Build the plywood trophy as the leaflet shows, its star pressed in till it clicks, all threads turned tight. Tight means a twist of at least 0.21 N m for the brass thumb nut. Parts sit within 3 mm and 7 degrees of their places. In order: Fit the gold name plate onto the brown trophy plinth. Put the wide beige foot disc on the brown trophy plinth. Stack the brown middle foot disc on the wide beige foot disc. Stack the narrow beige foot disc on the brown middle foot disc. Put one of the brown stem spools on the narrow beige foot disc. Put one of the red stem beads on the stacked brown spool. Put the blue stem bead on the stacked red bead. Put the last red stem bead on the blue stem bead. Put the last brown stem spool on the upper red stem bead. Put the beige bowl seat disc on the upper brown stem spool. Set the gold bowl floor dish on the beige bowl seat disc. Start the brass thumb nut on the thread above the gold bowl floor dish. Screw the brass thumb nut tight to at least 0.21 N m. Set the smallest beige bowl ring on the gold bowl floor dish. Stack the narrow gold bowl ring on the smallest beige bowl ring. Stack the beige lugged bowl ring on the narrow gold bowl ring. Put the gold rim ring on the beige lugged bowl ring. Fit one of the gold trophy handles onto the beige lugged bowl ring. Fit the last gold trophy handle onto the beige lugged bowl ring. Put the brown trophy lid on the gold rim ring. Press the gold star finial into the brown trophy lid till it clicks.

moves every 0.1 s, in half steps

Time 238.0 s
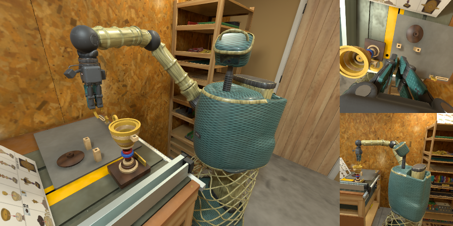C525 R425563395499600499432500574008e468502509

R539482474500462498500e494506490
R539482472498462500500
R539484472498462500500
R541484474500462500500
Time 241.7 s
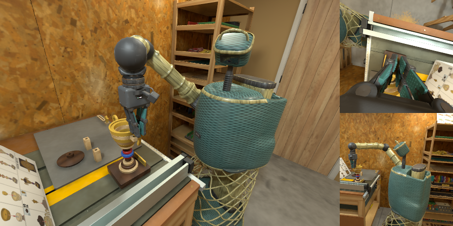C525 R472571362502600501425502434008e461514482

hold
hold
R500498500500500498500
R500498500499500496500
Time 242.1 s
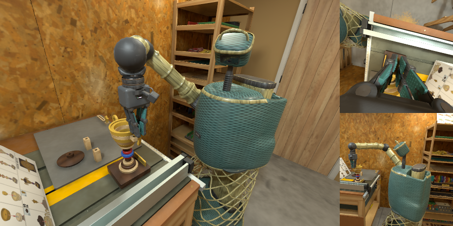C525 R472571362503600501425503433008e461515482

R500498500497500493500
R500498500497500493500
hold
hold
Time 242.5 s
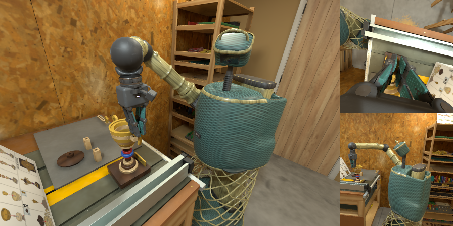C525 R472571362507600499426505433008e459516483

R502500500
hold
hold
hold
R500500498504500501500
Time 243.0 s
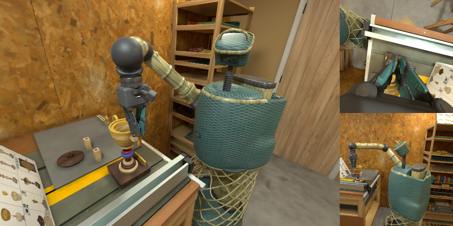C525 R472571362507600499426505433008e459516483

R502502498505498503500
R505502497507498504500
R504502499509500504500e509500479
R502504498507500504500
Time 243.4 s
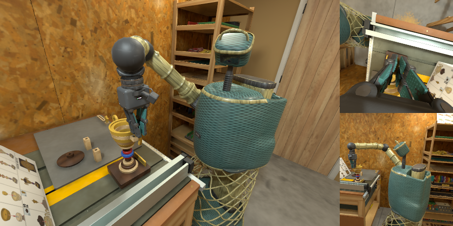C525 R472571362505600504426506433008e461515479

R502508498
R500506500502500500500
hold
hold
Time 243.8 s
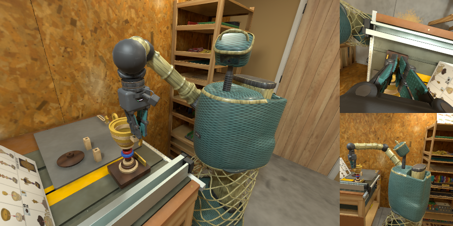C525 R473572362504600506426507433008e461515478

hold
hold
R500498500
R500494500
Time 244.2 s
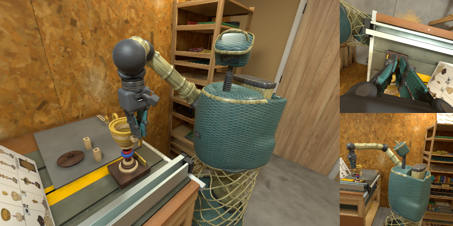C525 R473572362504600507426507433008e462515478

R500492500
R500490500
R500490502498500502500
R498494502496500501500
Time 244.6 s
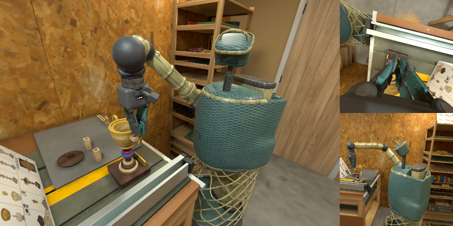C525 R473570362503600506426507433008e462515479

R498496502492500500500
R498498502491502502500
R500500502494502501500
hold
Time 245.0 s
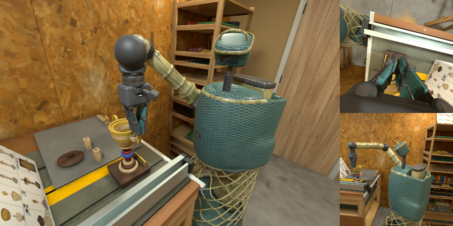C525 R472570363503600501425502434008e461514482

hold
hold
hold
R498500500500498502500
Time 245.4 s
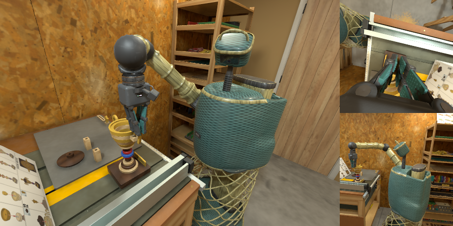C525 R472570362503600500425502433008e461514482

R498502500498496502500
R498502502498496502500
R497502503498498502500
R498504502498498502500
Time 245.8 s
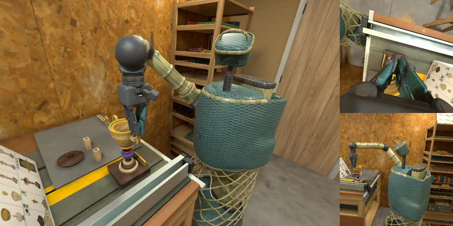C525 R471570363502600499427500432008e461514483

hold
hold
hold
R502502500
R502504500500502498500
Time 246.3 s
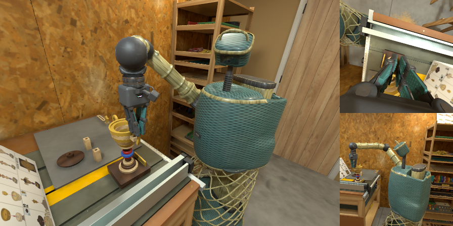C525 R471571363501600498427500431008e460515484

R502504498
R500504498
R500506500
R500508500
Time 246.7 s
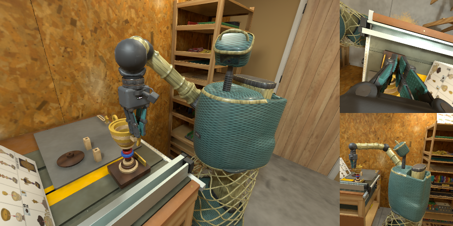C525 R471572363502600499427501432008e460515483

R502512500
R502512498e492508498
R500510498
R500508498
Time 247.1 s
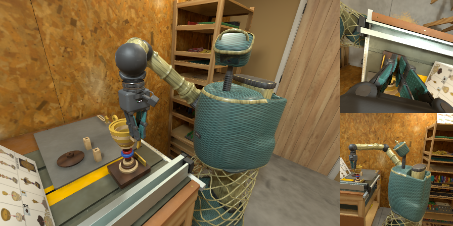C525 R471575362502600498427501432008e459516483

hold
R502502500500500500515
hold
hold
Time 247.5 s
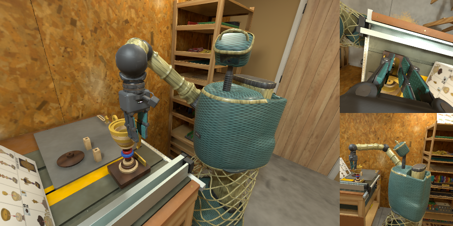C525 R472575362502600499427501432024e459516483

hold
hold
hold
R500486500
R500470500
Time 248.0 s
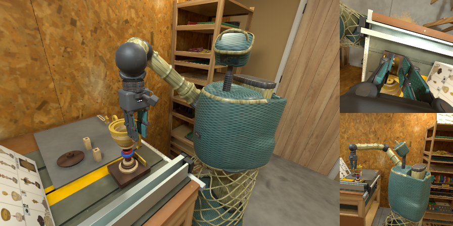C525 R472573362502600499427501432024e459516483

R498448502500502500500
R489434504500506500519e516482503
R471444510500514500500e510488510
R449468517500520500500e502494519
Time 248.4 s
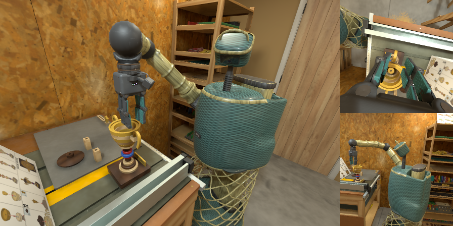C525 R469562363502600498423501436037e462512484

R429496525500528500500e492500525
R420516529502534502500e486506528
R413522530502536502500
R413522530500536500500
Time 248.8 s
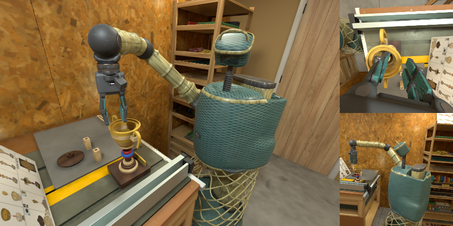C525 R449564370501600498409501459043e460513490

R413522530500536500500
R413524532502536502500e485512521
R413524530502536502500e484514519
R413522530500536500500e486514517
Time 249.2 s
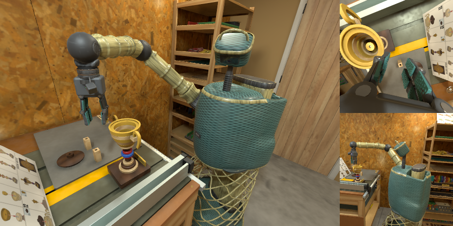C525 R430570377501600499401501485043e456516495

R413522530500538500500e489514514
R413524532502538502500e488514510
R413522530502536502500e486514507
R415522530500536502500
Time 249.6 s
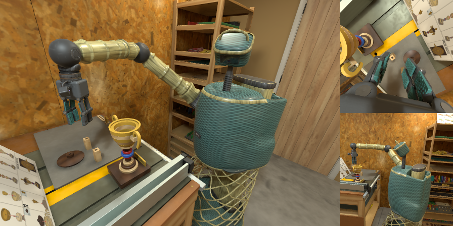C525 R413574383500600499401501510043e453519497

R413522530500536502500
R415522530502536500500
R425524526502532500500e485522495
R438528521500528502500
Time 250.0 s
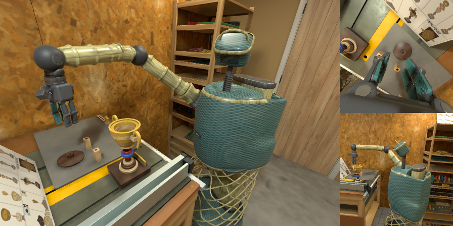C525 R395579390500600500407500536043e450523497

R453550516500530502500
R471574510502534500500
R483592504502536500500e484524500
R489594502500534500500e483526502
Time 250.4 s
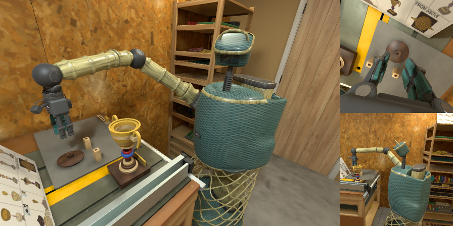C525 R387597392500600500421500561043e447528497

R495590503500526500500e484524500
R500582502500518500500e486522499
R500558500500510502500e490516500
R500536500e492512498
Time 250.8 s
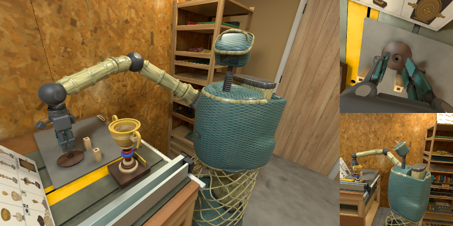C525 R387612393500600500428500570043e444533497

R500516500500502500500
hold
hold
hold
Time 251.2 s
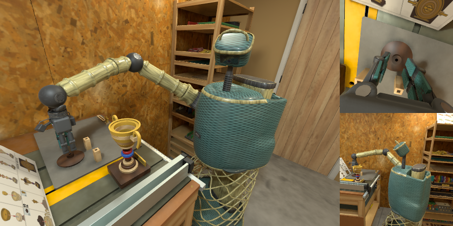C525 R387614393500600500429500570043e444534497

hold
R502510500
R503524503
R503536503
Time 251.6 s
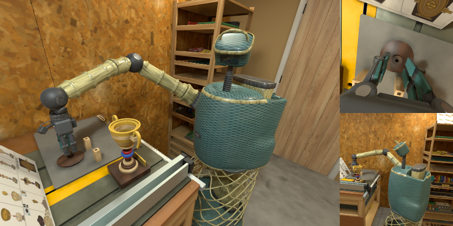C525 R387617393500600501429500570043e443534497

R502540500
R500532500
R500520500
hold
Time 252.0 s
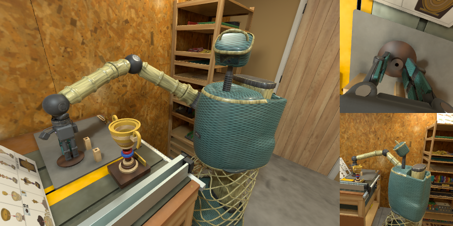C525 R387623393500600500429500570043e442536496

hold
R500500500500500500460
R500500500500500500460
R500500500500500500462
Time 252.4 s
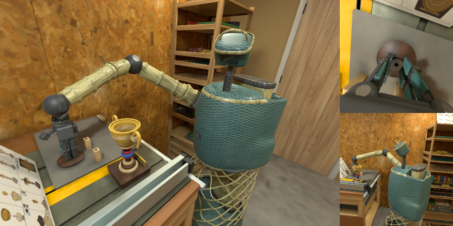C525 R387623393500600500429500570027e442536496

hold
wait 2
R502486498e500500502
R502470498e503494503
R502444500500498500500e510482502
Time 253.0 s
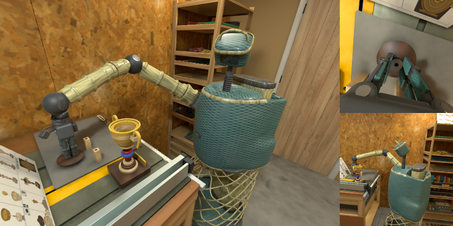C525 R387621393500600500429500570027e442536497

R504420499e516472503
R507400497500498500500e520464502
R511394498502496500500e525462499
R517394496502494500500e527462500
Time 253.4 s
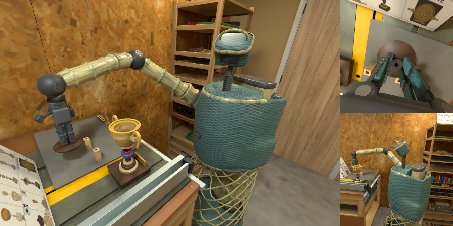C525 R389601393500600501427500569027e447529497

R524394493500496500500e527462498
R534396493500496500500e529460498
R543400493500496500500e531460499
R552406489500496500500e533458499
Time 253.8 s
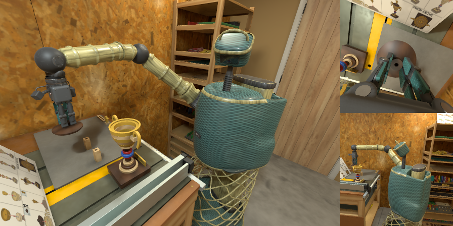C525 R394581392500600500425499566027e453520497

R562416487500496500500e533460499
R577428484500494500500e534460501
R588440481e536460502
R595456480500496498500e534462503
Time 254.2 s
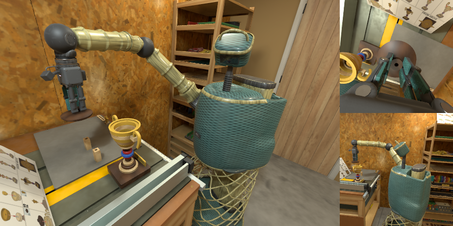C525 R411562388499600500423499564027e461511498

R601470479500494498500e532466503
R603480478e532470503
R605486478500496498500e531472501
R605492478500496498500e529472498
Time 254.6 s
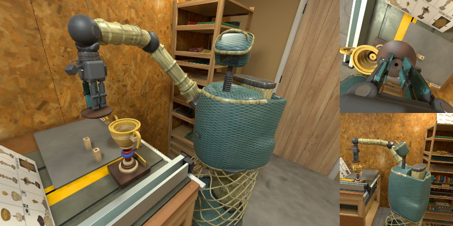C525 R431557384499600500421499561027e468503499

R603500478500496500500e529474498
R595514480500496500500e524482495
R580524483
R550528488
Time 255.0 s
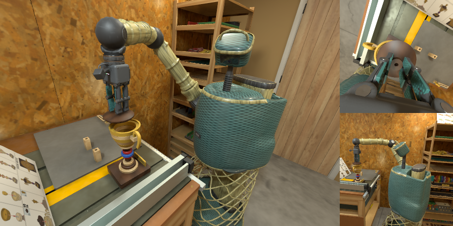C525 R454559379499600501419499559027e474499498

R522526495
R506516499498500498500
hold
hold
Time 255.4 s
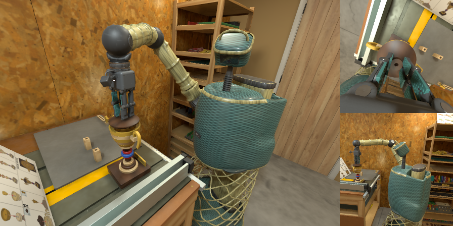C525 R457563379500600500419500559027e474499498

hold
R500506502
R500514502
R500516502
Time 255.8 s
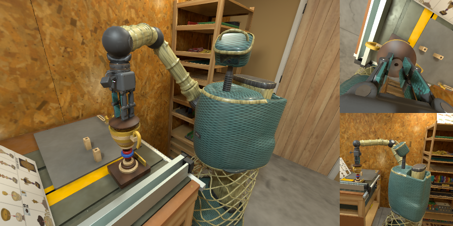C525 R457564379500600500419500559027e474499498

R500514500
R500514500
R500512500
hold
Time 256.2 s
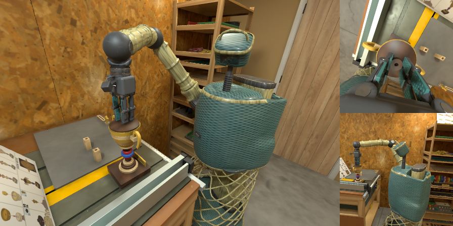C525 R457568379500600500419500559027e473499498

R500502500500500500515
hold
hold
hold
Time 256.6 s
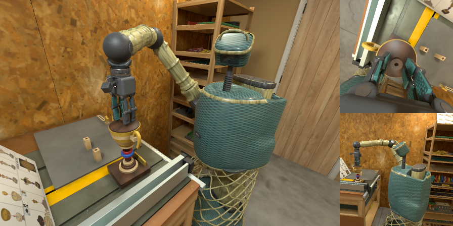C525 R457568379500600500419500559042e473499498

hold
hold
R500486500e498502500
R499472504500502500500e501498504
R487466524500506500500e503494523
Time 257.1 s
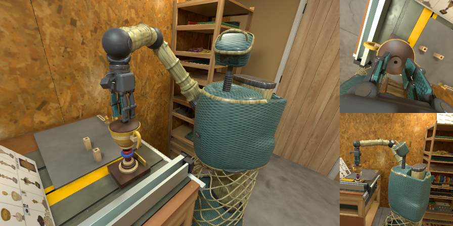C525 R456564380500600500420500560042e473499498

R473468547500510500500e503492544
R458484569500520500500e501494562
R451502581500530500484e501496570
R451516583500536500500e503498570
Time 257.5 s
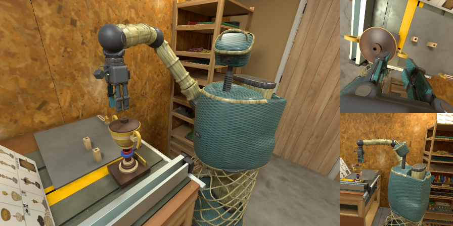C525 R447562395500600500431500573036e473498511

R454520580500540500500e504498564
R454522578502540500500e505498561
R453526576502538500500
R453528576500538500500
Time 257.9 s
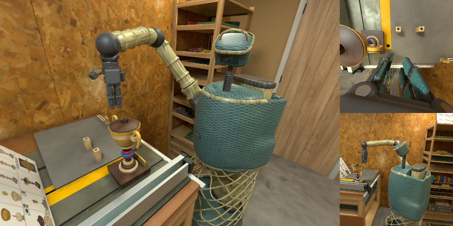C525 R437568412500600500456500590026e474498524

R455528576500538500500e506504555
R456530576502538500500e505506552
R455532574502538500500e506506548
R455532574500538500500e506506546
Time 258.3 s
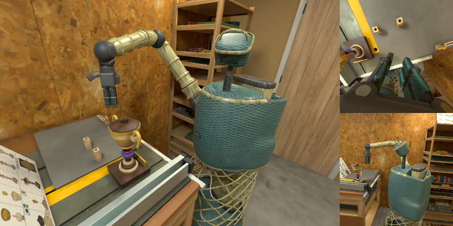C525 R428574427500600500480500598026e476499536

R455532574500538500500e509506545
R457532574502538500500e507508541
R455534572502538500500e505508540
R455536572502538500500e506508538
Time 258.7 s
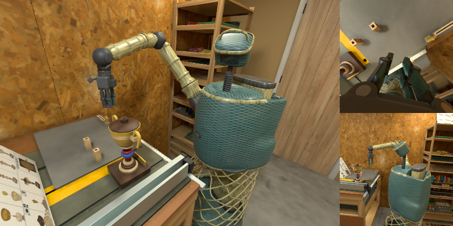C525 R417582446501600500513500599026e477501546

R457536572500538500500e506508536
R457538572500538502500e507510534
R457540572502538502500e504510529
R458544571502538500500e500510527
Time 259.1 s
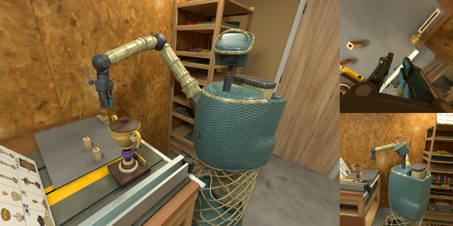C525 R408591462500600500541500591026e478503554

R458546569502538500500e499510522
R459550567500538500500e498512520
R461556563500538500500e494514517
R465564556502530502500e489516514
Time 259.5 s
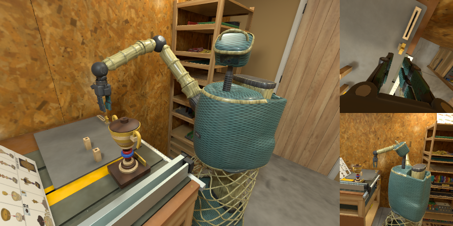C525 R399603476501600500565499576026e477506559

R473568547502522502500e485518511
R484554527500512500500e487514505
R494534511e490510500
R500516502e494504499
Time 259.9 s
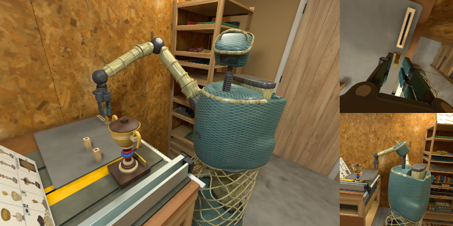C525 R396614482501600500570499571026e474510561

Re498500500
hold
hold
R500510498502500502500
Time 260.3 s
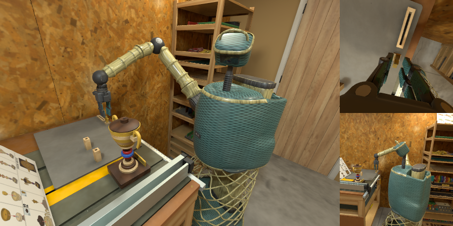C525 R396614482500600500570500571026e474510561

R502522498
R502532498
R502536498e488512499
R502528498e489512502
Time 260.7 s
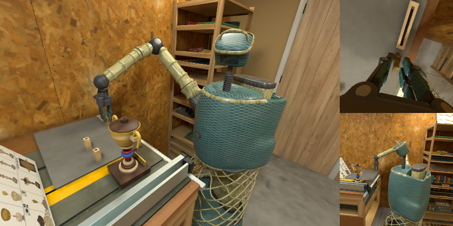C525 R396621481500600501570499571026e472511559

R500516500
R500506498
hold
hold
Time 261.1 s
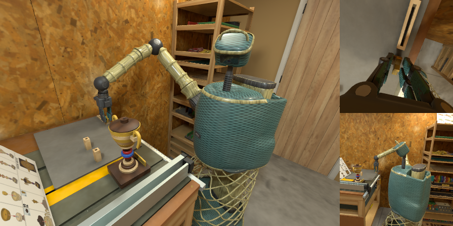C525 R396623481500600501570500571026e471512559

R500500500500500500474
hold
hold
hold
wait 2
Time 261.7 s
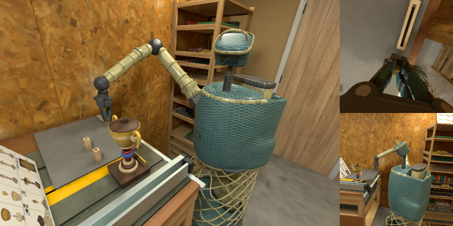C525 R396623481500600501570500571011e471512559

R502486500
R502470498
R506444491e518484504
R510424482e525478499
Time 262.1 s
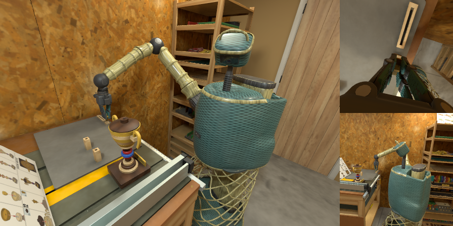C525 R396616481500600501570500571011e473510560

R520414465e529470488
R529414451500502500500e528466477
R539418437e525464469
R542428429e523464460
